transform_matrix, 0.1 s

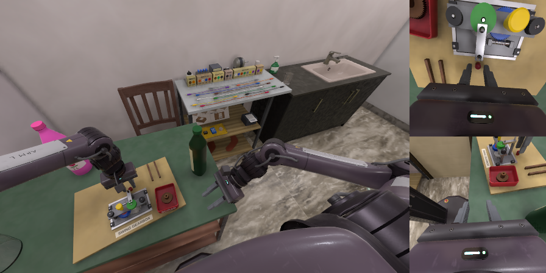R 320 -131 91, 1 77 -64, 100 -1 0, 40. L 519 140 43, 0 0 -100, -9 100 0, 27. Base. Camera 128 -33 662, 62 -27 -73, -40 -92 0
right matrix: 0.003 1.000 0.007 0.320 0.644 -0.007 0.765 -0.131 0.765 0.002 -0.644 0.091; gripper: 0.040
left matrix: -0.996 -0.092 -0.001 0.519 -0.092 0.996 -0.001 0.140 0.001 -0.001 -1.000 0.043; gripper: 0.027
base: 0.000 0.000 0.000

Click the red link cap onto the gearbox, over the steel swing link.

right matrix: 0.003 1.000 0.008 0.320 0.644 -0.008 0.765 -0.131 0.765 0.003 -0.644 0.091
left matrix: -0.996 -0.092 -0.001 0.519 -0.092 0.996 -0.002 0.141 0.001 -0.002 -1.000 0.031
